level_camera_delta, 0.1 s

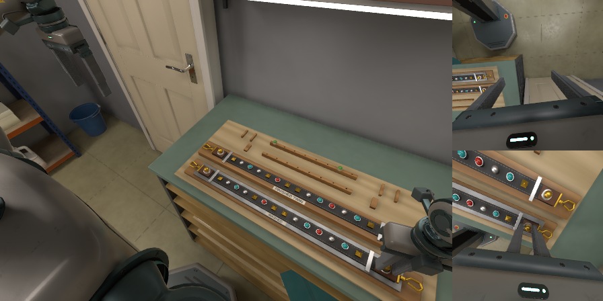R 340 605 142, 0 100 0, 94 0 -34, 23. L -441 332 593, 0 100 0, -86 0 51, 128. Base. Camera 666, -6 74 67, 100 8 0

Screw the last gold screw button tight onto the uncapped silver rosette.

R500500500500433500500 L500500500500500500500 B500500500
